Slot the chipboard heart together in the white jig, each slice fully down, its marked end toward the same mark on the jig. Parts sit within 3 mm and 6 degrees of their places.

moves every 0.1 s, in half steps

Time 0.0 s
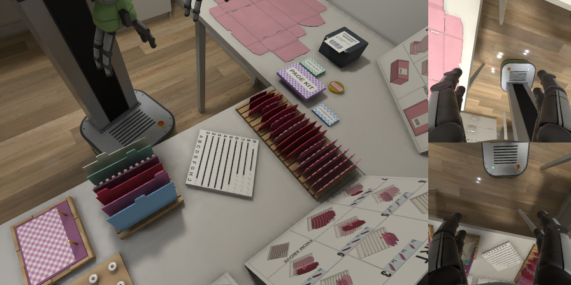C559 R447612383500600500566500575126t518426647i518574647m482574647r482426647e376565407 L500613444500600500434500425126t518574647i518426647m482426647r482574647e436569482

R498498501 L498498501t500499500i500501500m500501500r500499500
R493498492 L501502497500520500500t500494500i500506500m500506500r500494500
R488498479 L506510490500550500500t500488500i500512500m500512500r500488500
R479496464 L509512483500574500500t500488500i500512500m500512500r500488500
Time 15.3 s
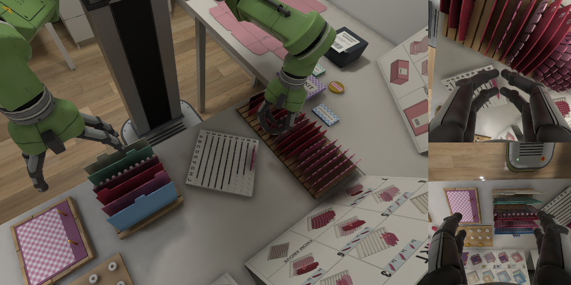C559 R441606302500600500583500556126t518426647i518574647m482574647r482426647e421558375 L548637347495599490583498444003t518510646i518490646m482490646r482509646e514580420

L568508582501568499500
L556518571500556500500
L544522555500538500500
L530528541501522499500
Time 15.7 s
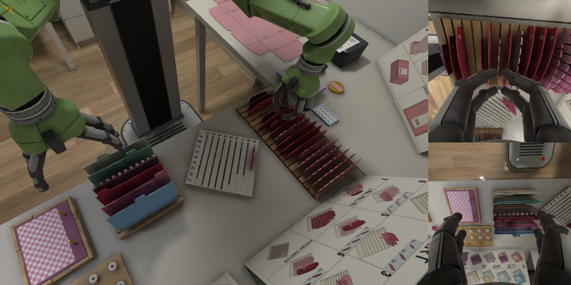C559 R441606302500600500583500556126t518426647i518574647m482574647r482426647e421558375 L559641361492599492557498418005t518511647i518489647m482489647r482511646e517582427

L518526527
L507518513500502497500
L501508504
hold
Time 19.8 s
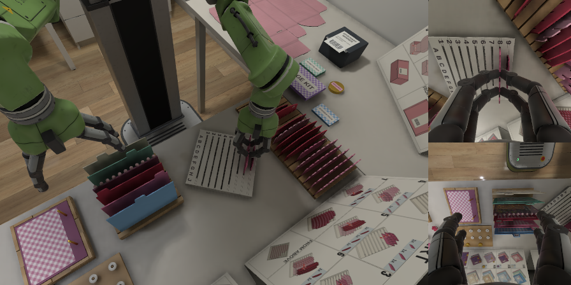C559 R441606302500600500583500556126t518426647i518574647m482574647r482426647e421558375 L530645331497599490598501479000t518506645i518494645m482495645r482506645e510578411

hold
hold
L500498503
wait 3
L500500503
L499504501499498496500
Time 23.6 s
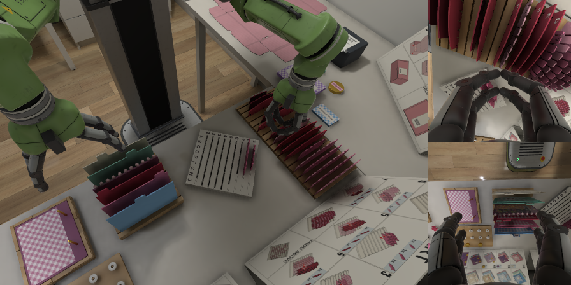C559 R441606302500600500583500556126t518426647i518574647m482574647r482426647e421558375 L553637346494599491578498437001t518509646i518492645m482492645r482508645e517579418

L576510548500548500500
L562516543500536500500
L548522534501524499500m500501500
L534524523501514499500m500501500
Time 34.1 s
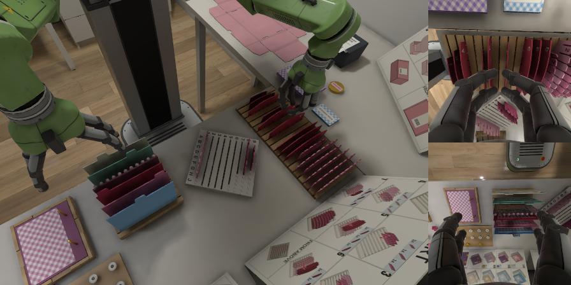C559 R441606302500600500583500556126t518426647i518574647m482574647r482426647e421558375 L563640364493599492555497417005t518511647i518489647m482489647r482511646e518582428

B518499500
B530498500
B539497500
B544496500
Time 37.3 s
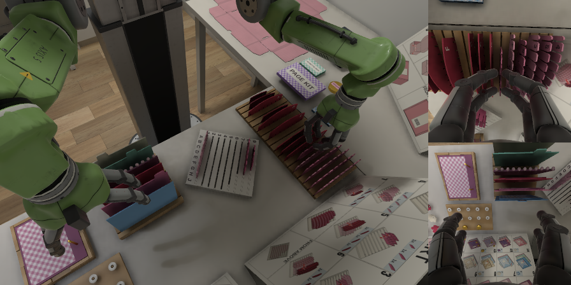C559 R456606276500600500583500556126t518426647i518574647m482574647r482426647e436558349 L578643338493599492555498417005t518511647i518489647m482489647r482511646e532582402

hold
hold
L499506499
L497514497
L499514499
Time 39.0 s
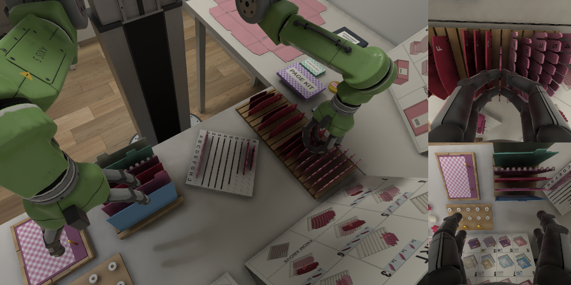C559 R456606276500600500583500556126t518426647i518574647m482574647r482426647e436558349 L577648337493599492555497417000t518507646i518495645m482495646r482507646e532583402

L499500504t500468478i500542466m500543464r500458466
L499488504
L497474503m500542465
L494456500
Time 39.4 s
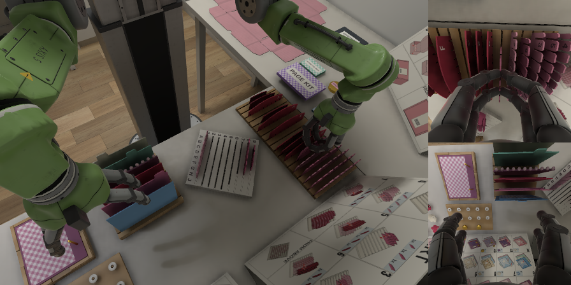C559 R456606276500600500583500556126t518426647i518574647m482574647r482426647e436558349 L577645337493599492555497417000t518506646i518495645m482495646r482506645e532583402

L490442499
L480434494
L466430489500498500500
L436444487501484501500
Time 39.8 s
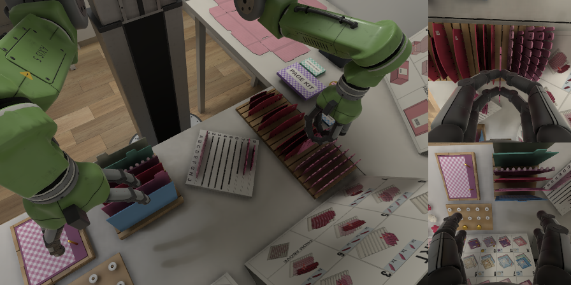C559 R456606276500600500583500556126t518426647i518574647m482574647r482426647e436558349 L573632336494599492556497417000t518506646i518495645m482495646r482506645e530581402

L408464490500464503500
L388480493500446503500
L383490495501434504500
L381498494501430504500
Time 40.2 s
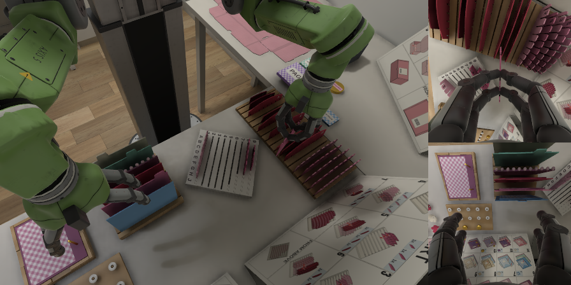C559 R456606276500600500583500556126t518426647i518574647m482574647r482426647e436558349 L554627334496599490578497437000t518506646i518495645m482495646r482506645e521581408

L384506494501434504500
L394518495501450504500
L411530496500468503500
L446546497500484503500
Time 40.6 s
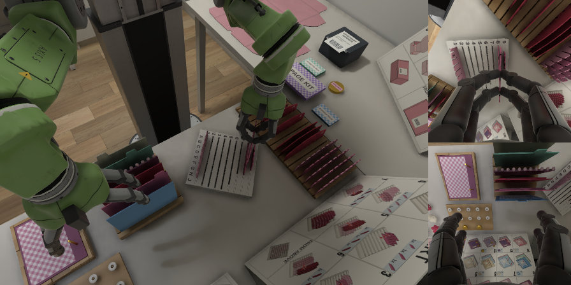C559 R456606276500600500583500556126t518426647i518574647m482574647r482426647e436558349 L528630332499600490597498477000t518506646i518495645m482495646r482506645e515581413

L477556500
L493552501
L497538503
L500522503
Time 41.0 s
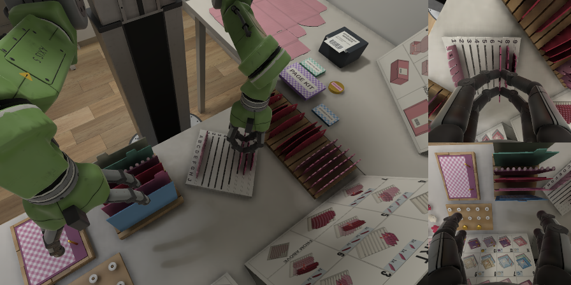C559 R456606276500600500583500556126t518426647i518574647m482574647r482426647e436558349 L525641332498600490598500479000t518506646i518495645m482495646r482506645e514583414

L500510503
hold
L500500503
hold
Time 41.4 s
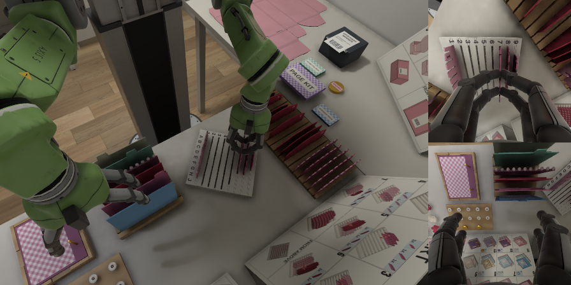C559 R456606276500600500583500556126t518426647i518574647m482574647r482426647e436558349 L525642332498599490598500479000t518506646i518495645m482495646r482506645e514584414

hold
hold
L500502500
L499506499499498501500
L497508500
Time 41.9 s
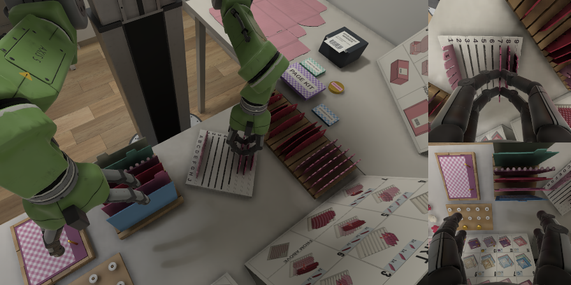C559 R456606276500600500583500556126t518426647i518574647m482574647r482426647e436558349 L525643331498599490598500480000t518506646i518495645m482495646r482506645e514584414

L499506501
L499506501
L499506501
L499506501
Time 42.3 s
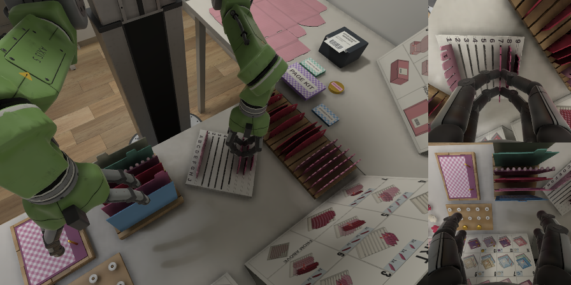C559 R456606276500600500583500556126t518426647i518574647m482574647r482426647e436558349 L525645331498599490598500480000t518506646i518495645m482495646r482506645e514584414

L500506503
L500508503
L500508503
L500508503
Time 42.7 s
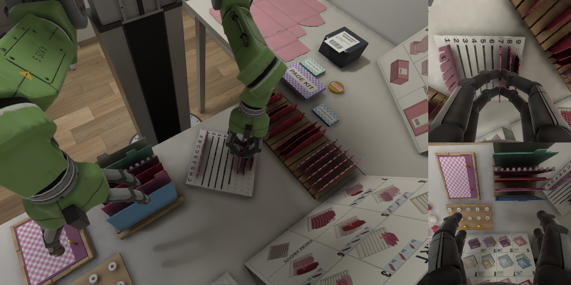C559 R456606276500600500583500556126t518426647i518574647m482574647r482426647e436558349 L525646332498599489598500480000t519506646i518495645m482495646r482506645e514584414

L499512501
L500512500
L500498500
L499498499t500469479i500542465m500542467r500459468
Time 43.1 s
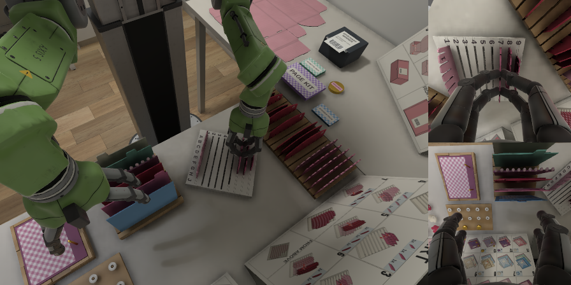C559 R456606276500600500583500556126t518426647i518574647m482574647r482426647e436558349 L525646332498599489598500480000t518506646i518495645m482495645r482506645e514585415

hold
hold
hold
hold
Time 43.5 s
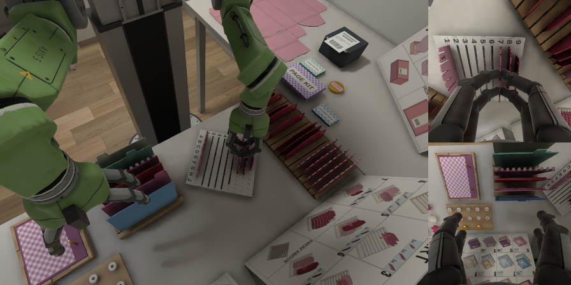C559 R456606276500600500583500556126t518426647i518574647m482574647r482426647e436558349 L525646332498599490598500480000t519506646i518495645m482495646r482506645e514584414

hold
L499504499501500499500
L497506500500500497500
L497510500
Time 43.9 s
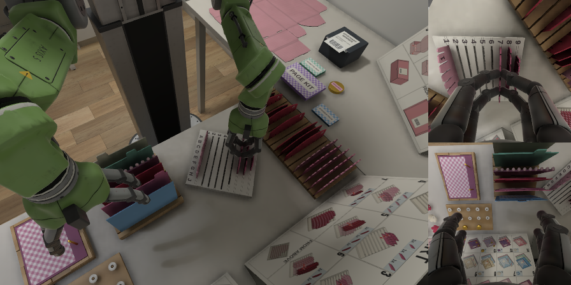C559 R456606276500600500583500556126t518426647i518574647m482574647r482426647e436558349 L525647332499599489598499479000t519506646i518495645m482495645r482506645e514584414

L499512499
hold
hold
hold
L497508497
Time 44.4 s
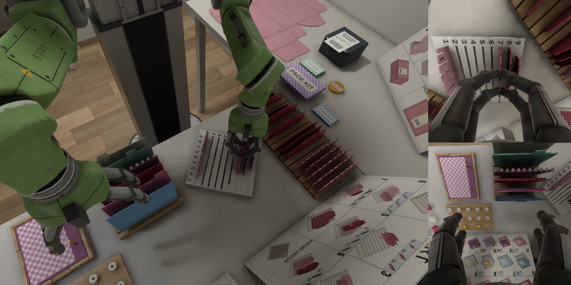C559 R456606276500600500583500556126t518426647i518574647m482574647r482426647e436558349 L525647332499599489598499479000t519506646i518495645m482495645r482506645e514585415

L497504497
hold
L499504496503500500500
hold
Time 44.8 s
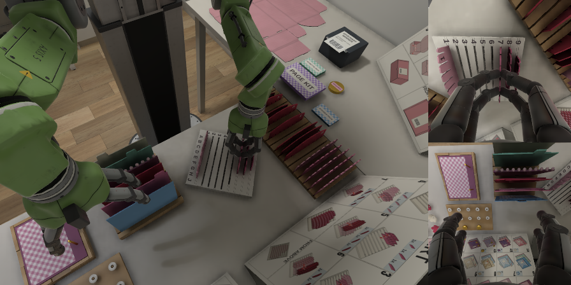C559 R456606276500600500583500556126t518426647i518574647m482574647r482426647e436558349 L525646332499599490598499479000t519506646i518495645m482495646r482506645e514584414

hold
L499508496
L499510496
L499512496
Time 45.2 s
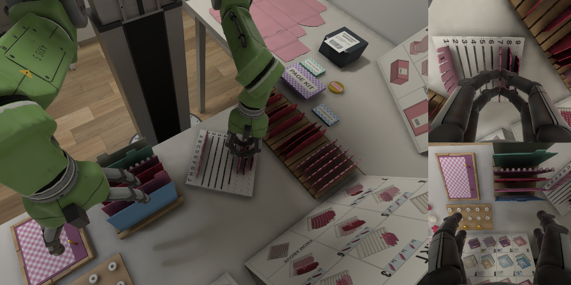C559 R456606276500600500583500556126t518426647i518574647m482574647r482426647e436558349 L525647332499599490598499479000t519506646i518495645m482495645r482506645e514584414

L499516496
L499516496t500469478i500541467m500542465r500459467
L500500497500500500500
L499500496
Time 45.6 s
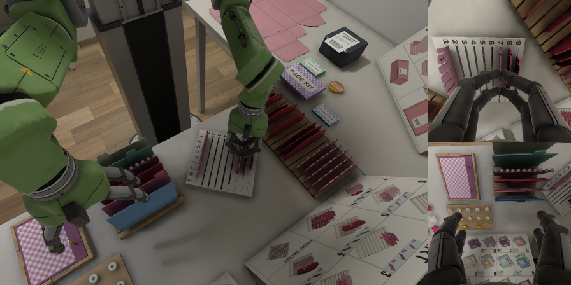C559 R456606277500600500583500556126t518426647i518574647m482574647r482426647e436558349 L525647332499599489598499479000t519506645i518495645m482495645r482506645e514585414

hold
hold
hold
hold
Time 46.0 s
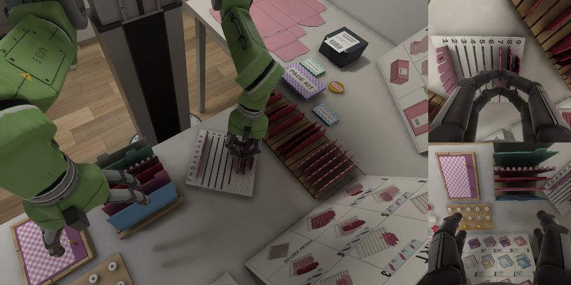C559 R456606276500600500583500556126t518426647i518574647m482574647r482426647e436558349 L525647331499600490598499479000t519506645i518495645m482495645r482506645e514585414

L499498499500498500500t500470480i500540469m500541467r500460469
L500496497t500485492i500522488m500523487r500478488
Lt500500499i500501500m500501500r500499500
L499496499499500501500t500501500i500499500m500499500r500501500
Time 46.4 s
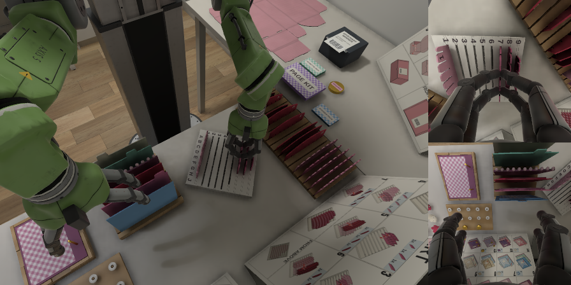C559 R456606276500600500583500556126t518426647i518574647m482574647r482426647e436558349 L525647331499600491598499480000t519507646i518494645m482494646r482507646e514584413

L499496501t500501500i500498500m500499500r500501500
L500496503t500501500i500498500m500499499r500501499
L500494503t500502500i500498500m500498499r500502499
L499492501t500505500i500494501m500493500r500505500
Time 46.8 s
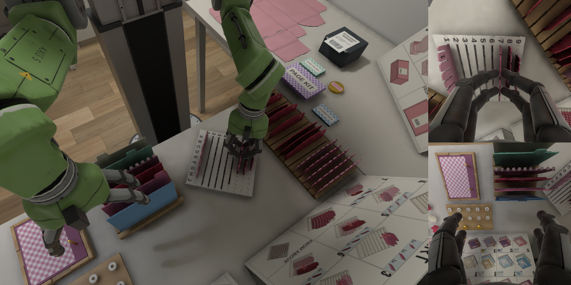C559 R456606276500600500583500556126t518426647i518574647m482574647r482426647e436558349 L525646331499600491598499480002t519510646i518492645m482492646r482510646e514584414

L499490501t500505500m500493500
L500486503
L503482503t500498501i500501501m500501501r500499501
L516476504500502500500t500496499i500506498m500506498r500495498
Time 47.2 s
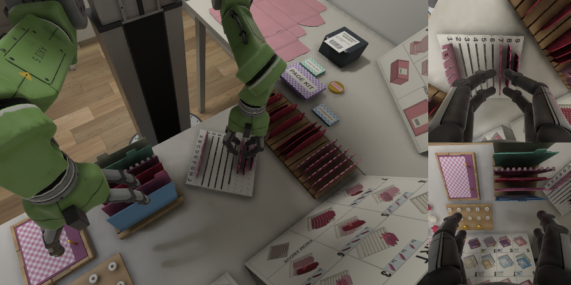C559 R456606276500600500583500556126t518426647i518574647m482574647r482426647e436558349 L525643331499600490598499480011t519514646i518487647m482486646r482514646e514584414

L531470506500508500500t500486494i500521490m500522490r500480491
L552472507499516499500t500498499i500504499m500503499r500497499
L574478509500524497500t500491496i500513494m500513494r500487494
L592482510500534497500t500503502i500494503m500495503r500505503
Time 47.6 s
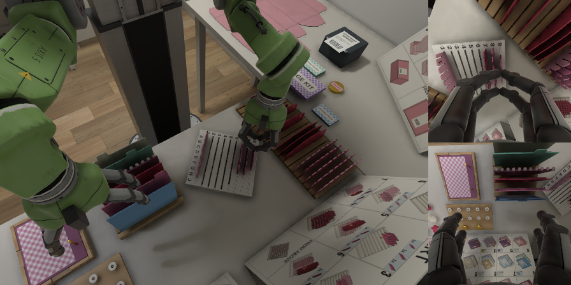C559 R456606276500600500583500556126t518426647i518574647m482574647r482426647e436558349 L536638332498599490595498469000t519508645i518495644m482494644r482507644e516583413

L603488513499544496500t500501501i500499501m500499501r500501501
L616494514497552494500t500503502i500494503m500495503r500505503
L620498516497556494500
L616504514497552494500m500497501
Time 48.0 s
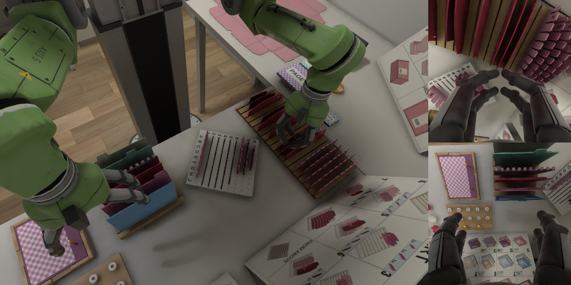C559 R456606276500600500583500556126t518426647i518574647m482574647r482426647e436558349 L560636335497599489577496437003t519510646i518491646m482490646r482510646e523582408

L607508514496546496500r500501500
L592512513497536497500
L575516510499524496500
L552520507499512496500
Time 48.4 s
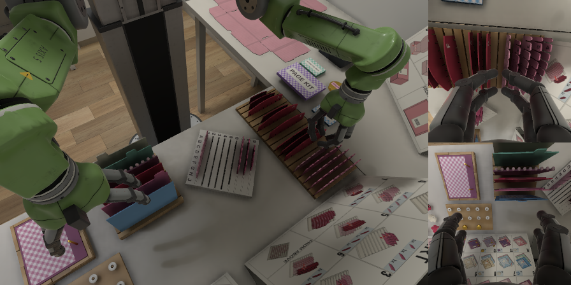C559 R456606276500600500583500556126t518426647i518574647m482574647r482426647e436558349 L579639337495599488558494419005t519511646i518490647m482489646r482511646e533581403

L534520506500506497500
L516514504
L504508501
hold
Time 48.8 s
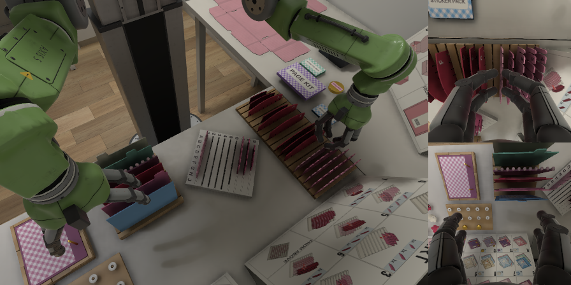C559 R456606276500600500583500556126t518426647i518574647m482574647r482426647e436558349 L585643338495599489554493416005t519511646i518490647m482489646r482511646e536580401

L497500500
hold
hold
hold
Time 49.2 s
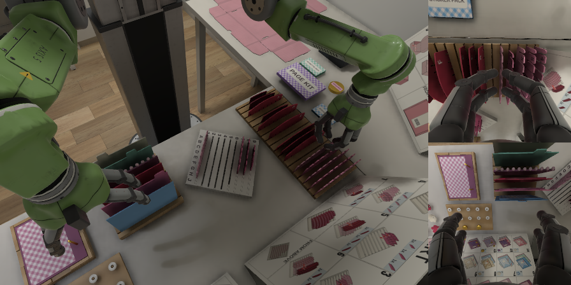C559 R456606276500600500583500556126t518426647i518574647m482574647r482426647e436558349 L585643338496599489555493416005t519511646i518490647m482489646r482511646e535580401

L501508499
L504516496
L503516497
L500512500
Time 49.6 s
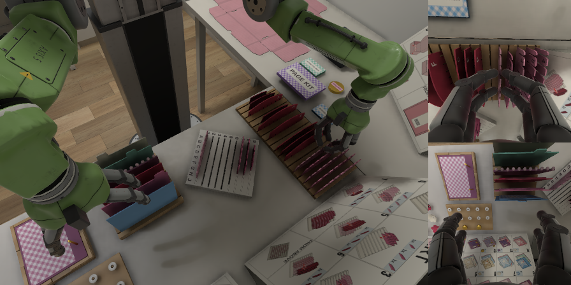C559 R456606276500600500583500556126t518426647i518574647m482574647r482426647e436558349 L586646337495599489555493416005t519511646i518490647m482489646r482511646e536580400

L496510504
L493510507
L494506506
L499502501t500498500i500503500m500502500r500498500
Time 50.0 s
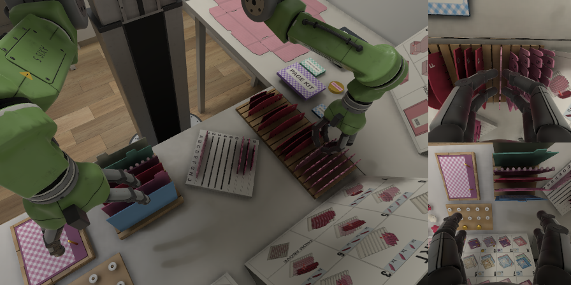C559 R456606276500600500583500556126t518426647i518574647m482574647r482426647e436558349 L585648337496599489555493417005t519511646i518490647m482489646r482511646e535581401

Lt500495500i500505500m500505500r500496500
L500500500i500505500r500496500
Lt500497500i500505500m500505500r500495500
Li500503498m500502499r500499499
